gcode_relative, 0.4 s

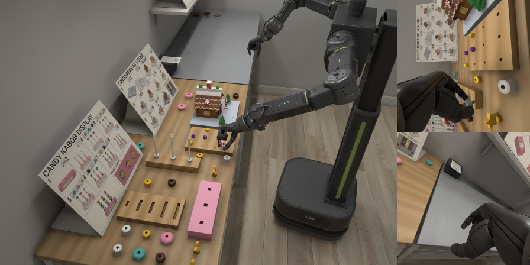R 500 -116 163, 0 0 -100, 97 -26 0, 20, tips 13 17 105, 13 62 106, 5 36 62, -8 34 56, -18 33 50. L 411 613 102, 20 59 -78, -94 35 2, 7, tips 13 -25 104, 13 -51 105, 6 -38 55, -8 -36 49, -18 -35 45. Base. Camera 79 1582 969, 32 -72 -62, -92 -40 -1

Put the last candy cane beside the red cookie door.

T1 G91 G1 X0.0 Y0.0 Z0.0 A0.0 B0.0 C0.0 S20.4
T2 G91 G1 X16.4 Y-106.5 Z-0.9 A3.2 B-3.3 C-17.4 S0.0
T2 M100 (thumb) 1.0 -2.1 -1.9
T2 M100 (index) 1.1 3.4 -1.2
T2 M100 (middle) 0.0 0.2 -1.0
T2 M100 (ring) -1.0 -0.8 -0.8
T2 M100 (little) 0.5 -0.2 -1.6
